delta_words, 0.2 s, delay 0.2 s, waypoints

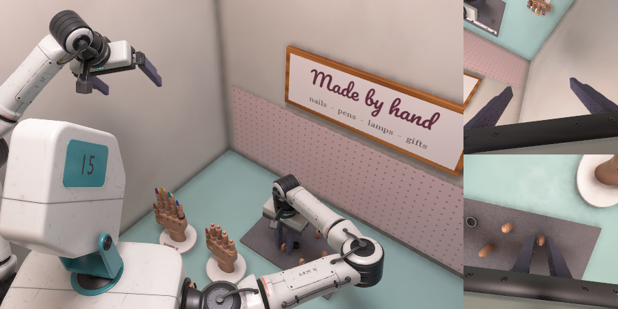R 99 1089 754, 0 100 -1, -80 0 60, 28. L -280 551 862, 15 82 55, -99 15 4, 128. Base. Camera 1930, -4 68 73, 100 6 0

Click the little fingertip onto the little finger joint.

R down 10 away 1 cw 1 L left 1 B500500500
